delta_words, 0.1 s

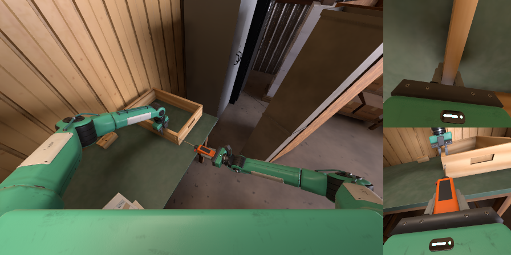R 81 710 394, -83 27 49, 50 0 86, 42. L -199 717 557, 0 100 1, 50 -1 87, 22. Base. Head 0 50. Camera 1579, 0 77 64, 100 0 0

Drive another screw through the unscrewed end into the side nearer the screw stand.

R left 9 up 1 away 5 tipaway 0 close 10 L near 1 tipnear 1 close 22 B500500500
